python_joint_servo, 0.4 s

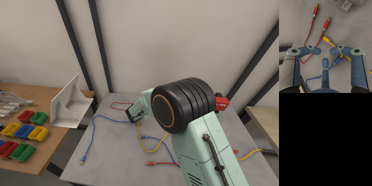R joints -35 41 101 -98 21 -60, 560 316 920, 62 7 -78, -78 -8 -63, 27, tips 0 -22 133, 19 11 133, -19 11 133. Torso joints 305. Base. Camera 54 222 1565, 75 11 -66, 14 -99 0
arm.servo_j([-0.617, 0.719, 1.771, -1.716, 0.358, -1.039])
arm.gripper.move(0.027)
arm.move_thumb(0.000, -0.022, 0.133)
arm.move_index(0.019, 0.011, 0.133)
arm.move_middle(-0.019, 0.011, 0.133)
torso.move(0.305)
base.move(0.000, 0.000, 0.000)

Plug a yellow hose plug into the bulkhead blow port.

arm.servo_j([-0.572, 0.797, 1.668, -1.695, 0.328, -1.100])
arm.gripper.move(0.028)
arm.move_thumb(0.000, -0.022, 0.132)
arm.move_index(0.019, 0.010, 0.132)
arm.move_middle(-0.019, 0.011, 0.132)
